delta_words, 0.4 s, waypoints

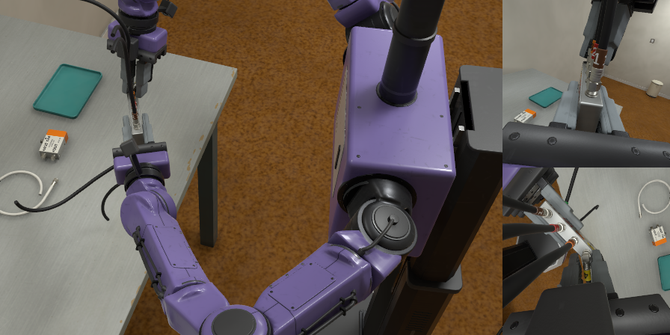R -183 894 906, -11 96 -25, -93 -1 37, 17. L -179 939 855, -20 0 98, 98 0 20, 24. Camera 2049, 3 78 63, 100 -4 0

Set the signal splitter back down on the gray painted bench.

R left 9 ccw 47 tipright 1 L right 0 tipaway 0 close 24
